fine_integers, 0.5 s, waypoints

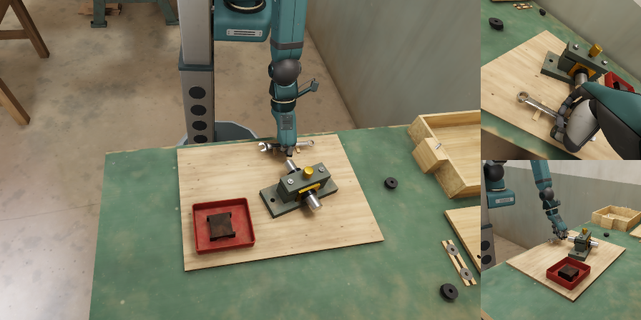R 176 -436 30, 11 23 -97, 0 -97 -23, 1, tips 18 35 105, 19 58 110, 7 45 63. Base. Camera -21 -971 725, 7 57 -82, 100 -4 7
17648,-43635,3048,-29029,244,-1589,115,1800,3522,10505,1895,5774,10989,674,4501,6318,0,0,0

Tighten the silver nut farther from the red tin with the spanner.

17720,-43679,2015,-29744,491,-2117,0,1969,4238,10123,1995,4875,10389,670,4507,6401,-3,0,0
